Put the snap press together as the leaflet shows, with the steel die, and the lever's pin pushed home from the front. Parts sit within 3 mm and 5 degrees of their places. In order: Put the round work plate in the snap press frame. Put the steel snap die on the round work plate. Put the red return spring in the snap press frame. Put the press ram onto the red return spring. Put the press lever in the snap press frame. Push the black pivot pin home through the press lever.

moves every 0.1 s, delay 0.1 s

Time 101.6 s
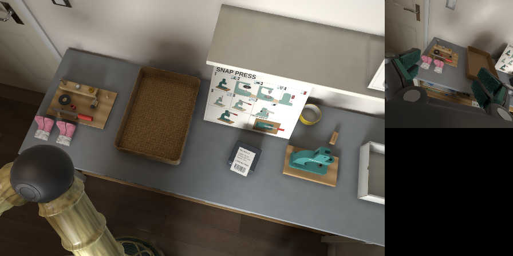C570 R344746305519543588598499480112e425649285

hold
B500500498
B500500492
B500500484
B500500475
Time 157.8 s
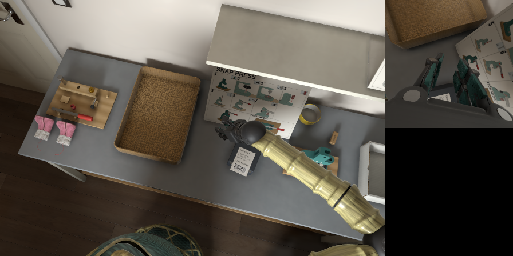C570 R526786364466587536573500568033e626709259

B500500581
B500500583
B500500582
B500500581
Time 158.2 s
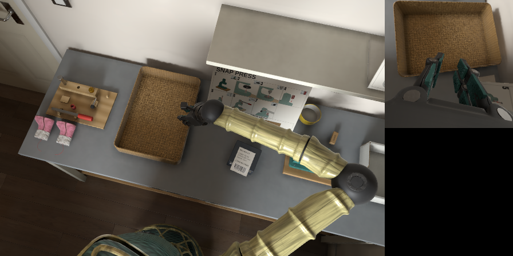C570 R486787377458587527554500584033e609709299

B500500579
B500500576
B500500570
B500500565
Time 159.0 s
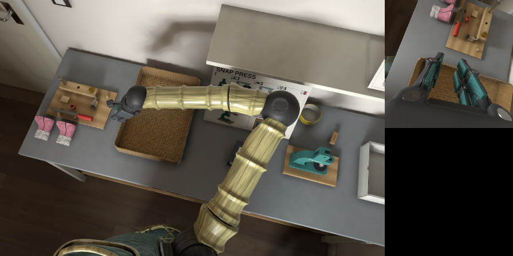C570 R421787377451587510519500598033e564709350

B500500524
R501500500 B500500515
R502500500
hold
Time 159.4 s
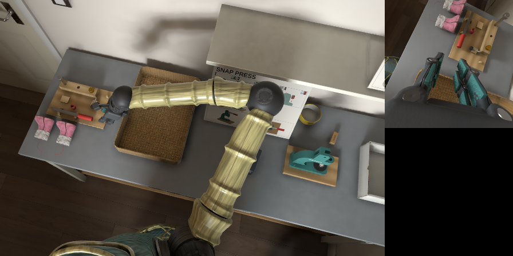C570 R413787375451587507514500599033e558709355

hold
hold
R496501502500498500500
R492503505500496499500
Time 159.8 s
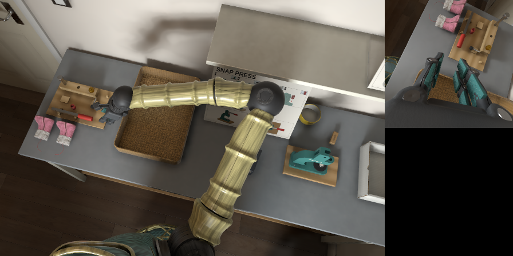C570 R413787375451587507513500599033e558709355

R485506510500493498500
R478509514500489498500
R472512517500485498500
R469514520500484498500
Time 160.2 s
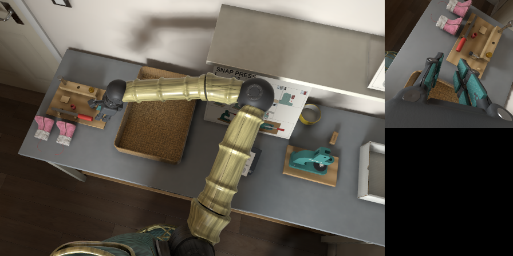C570 R405790381453588499497500600033e547712361

R467515523501483498500
R466515523501482498500
R466514522501482498500
R466514522501483498500
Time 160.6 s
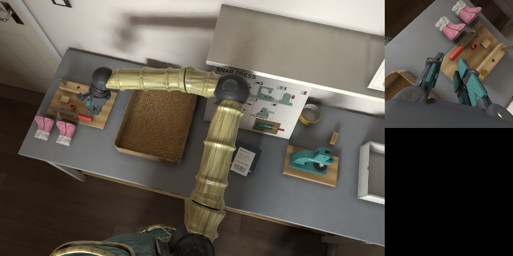C570 R391797391458590487471501596033e529721369

R466515522502483498500
R466516522502483499500
R466517522502483499500
R467518522502483498500
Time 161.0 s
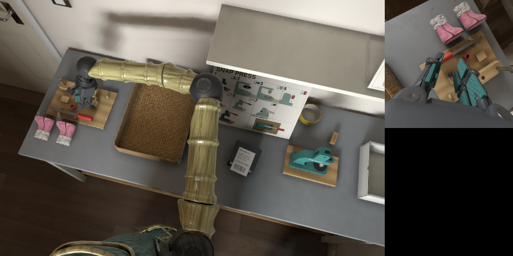C570 R376803401465591477447501585033e508730374

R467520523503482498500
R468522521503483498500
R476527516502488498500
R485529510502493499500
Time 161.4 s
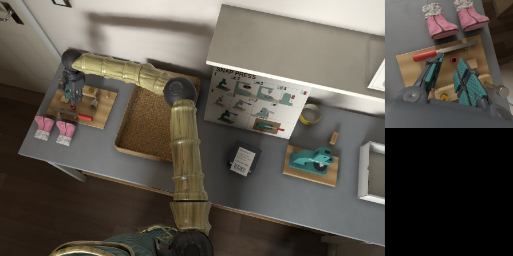C570 R364813409474592472429501570033e486740375

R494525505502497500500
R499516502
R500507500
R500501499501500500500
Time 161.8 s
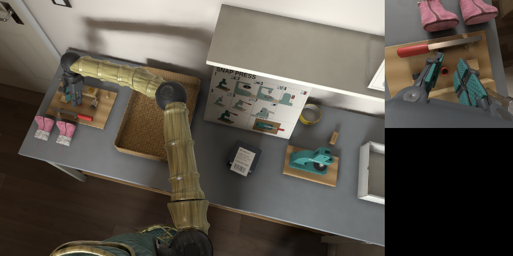C570 R362821411474593472427500568033e483744375

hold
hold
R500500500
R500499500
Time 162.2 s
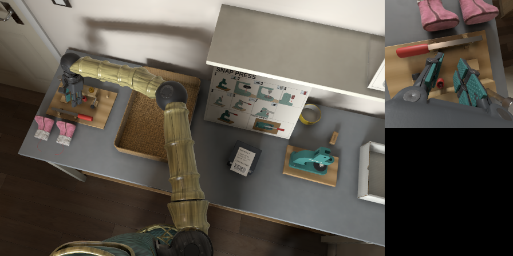C570 R362821411475593472427500568033e483744375

R500494500
R500487500500502500500
R498478499499506501500
R497473497498509502503
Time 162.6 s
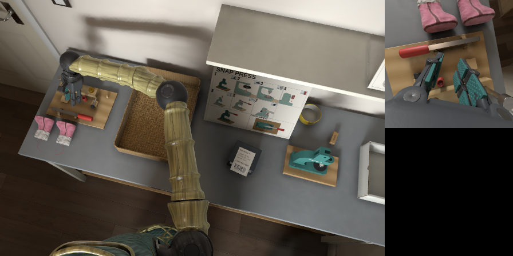C570 R362816411473592473429500571033e484741375

R496476497497514503500
R496485497497517504500
R495492496497518504500
R495495496497518504500
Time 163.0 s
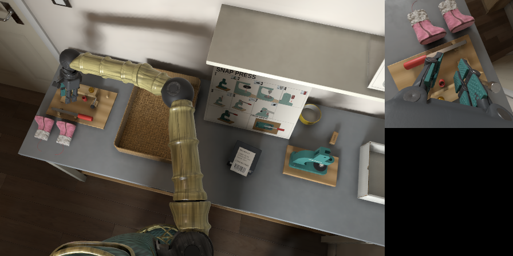C570 R360808409463590477448500585036e490737375

R495497496498518504500
R495498496498518504500
R496498497499519505500
R496497498499519505500e512483498
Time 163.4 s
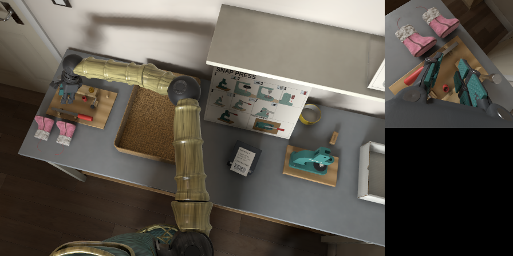C570 R358807408452587487473500596036e496734375

R497498497499518504500e508480497
R497497497500518504500
R498498497500519504500
R498498499500518504500
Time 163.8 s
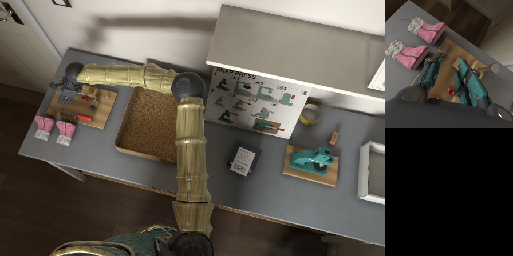C570 R356807407445584501501500600036e499725373

R499498500500518504500
R499499500500518503500
R500499499501519503500
R501499500501519503500
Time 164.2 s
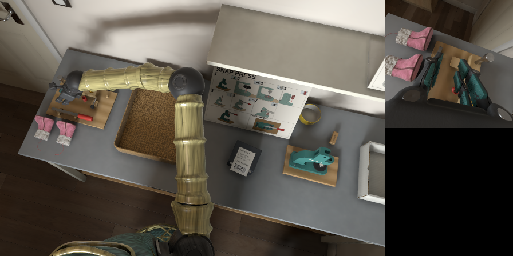C570 R356807407443580516528500596036e495710370

R502499501501518503500
R503500501501516503503e479468485
R503501501501517502503e491488494
R504502502502518502500e497501500
